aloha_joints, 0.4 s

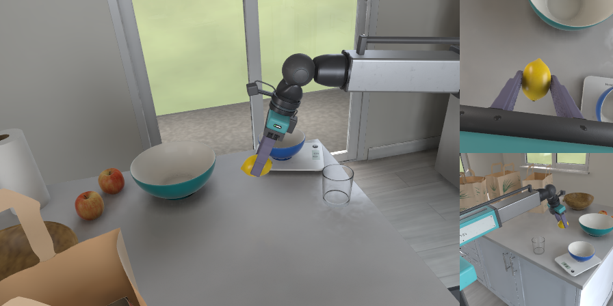R joints -79 96 227 -3 -73 10, 218 830 127, 11 37 -92, 94 -34 -2, 54. Torso joints 689. Camera -579 998 635, 86 -11 -50, -18 -98 -9
[-1.384, 1.672, 0.227, -0.045, -1.272, 0.168, 0.42, 0.689]

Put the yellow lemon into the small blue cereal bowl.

[-1.256, 1.686, 0.198, -0.004, -1.286, 0.033, 0.39, 0.689]
